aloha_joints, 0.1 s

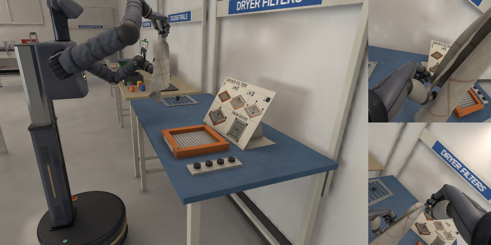R joints 115 27 -72 98 71 -80 54, 556 -16 1363, 33 12 -94, 88 32 35, 0, tips 14 42 124, 21 53 126, 2 46 125, -12 47 122, -28 49 109. L joints 46 37 -43 117 46 -56 87, 556 22 1111, 9 -84 -54, -99 -10 0, 33, tips 14 -23 125, 21 -71 126, 4 -71 125, -13 -72 121, -28 -74 109. Torso joints 742. Base. Camera 265 -1396 1388, 27 90 -36, 96 -28 0
[0.804, 0.639, -0.742, 2.041, 0.803, -0.981, 1.512, 0.35, 0.014, -0.023, 0.125, 0.021, -0.071, 0.126, 0.004, -0.071, 0.125, -0.013, -0.072, 0.121, -0.028, -0.074, 0.109, 2.010, 0.479, -1.265, 1.712, 1.234, -1.404, 0.938, 0.00, 0.014, 0.042, 0.124, 0.021, 0.053, 0.126, 0.002, 0.046, 0.125, -0.012, 0.047, 0.122, -0.028, 0.049, 0.109, 0.742, 0.000, 0.000, 0.000]

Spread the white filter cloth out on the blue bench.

[0.823, 0.634, -0.737, 2.044, 0.814, -1.001, 1.517, 0.35, 0.015, -0.023, 0.125, 0.021, -0.071, 0.126, 0.004, -0.071, 0.125, -0.013, -0.072, 0.121, -0.028, -0.074, 0.109, 2.010, 0.479, -1.265, 1.712, 1.235, -1.404, 0.939, 0.00, 0.019, 0.074, 0.109, 0.019, 0.033, 0.117, 0.005, 0.038, 0.120, -0.012, 0.048, 0.122, -0.028, 0.049, 0.109, 0.742, 0.000, 0.000, 0.000]
